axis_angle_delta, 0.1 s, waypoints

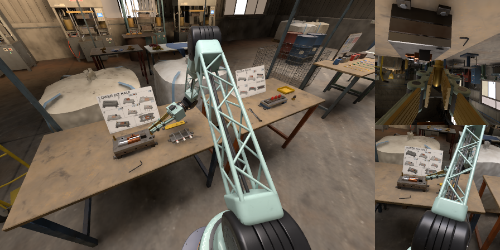R 754 104 147, -20 93 -30, -98 -18 7, 17. Base. Camera 55 175 775, 67 -32 -67, -43 -90 0

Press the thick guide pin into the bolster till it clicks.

position: -0.6 1.3 -2.2; rotation: 0.69 -0.72 -0.06 5.2; gripper: 0.0
base: 0.0 0.0 0.0
